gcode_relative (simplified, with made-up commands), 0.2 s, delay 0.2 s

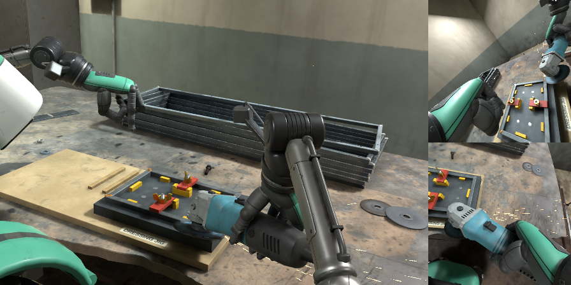R 495 -244 127, -37 34 -86, 88 -15 -44, 26, tips 23 30 122, 18 78 124, 4 64 124, -12 64 120, -28 69 109. L 582 111 215, 24 -24 -94, -69 64 -34, 0, tips 21 -44 80, 18 -45 124, 6 -44 74, -10 -40 66, -23 -38 60. Base. Camera 6 -509 500, 77 53 -35, 59 -80 7

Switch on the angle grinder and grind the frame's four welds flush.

T1 G91 G1 X1.3 Y2.3 Z-0.3 A0.0 B0.0 C0.0 S11.2
